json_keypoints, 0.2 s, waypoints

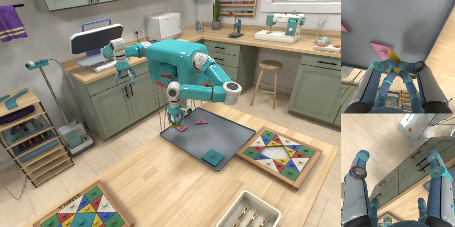R 418 -40 276, 0 0 -100, 0 100 0, 126, tips 0 -73 123, 72 0 123, 0 72 123, -72 0 123. L 376 324 81, 1 0 -100, 53 85 0, 10, tips 0 11 122, 11 0 123, 0 -13 122, -11 0 123. Base. Camera 1013 979 766, -56 -61 -56, -69 72 -10
{"right": {"points": [418.6, -39.7, 395.7, 418.1, -112.7, 275.7, 418.4, 33.4, 275.8], "thumb": [0.0, -72.6, 123.2], "index": [72.4, 0.0, 123.3], "middle": [0.0, 72.4, 123.3], "ring": [-72.4, 0.0, 123.3]}, "left": {"points": [375.2, 324.5, 201.2, 384.3, 336.7, 81.3, 368.4, 311.5, 81.2], "thumb": [0.0, 10.6, 122.2], "index": [11.2, 0.0, 122.8], "middle": [0.0, -12.6, 122.0], "ring": [-11.5, 0.0, 122.8]}, "base": [0.0, 0.0, 0.000]}

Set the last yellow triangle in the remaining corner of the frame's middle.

{"right": {"points": [418.2, -39.0, 396.0, 417.9, -112.0, 276.0, 418.2, 34.1, 276.0]}, "left": {"points": [331.5, 467.5, 206.9, 334.6, 476.9, 86.8, 331.8, 457.1, 86.9], "thumb": [0.0, 3.0, 118.3], "index": [-1.8, 0.0, 115.5], "middle": [0.0, -2.6, 116.9], "ring": [1.5, 0.0, 115.5]}, "base": [0.4, 0.0, 0.000]}
